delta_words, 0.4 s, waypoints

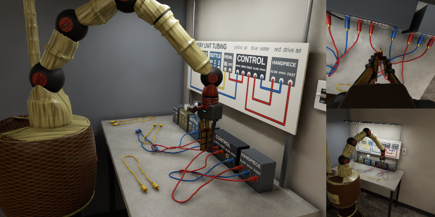R 184 406 953, 1 100 0, 54 0 -84, 13. Base. Camera 516, 0 26 97, 100 -2 0

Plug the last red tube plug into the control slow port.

R right 38 down 36 away 22 cw 13 close 13
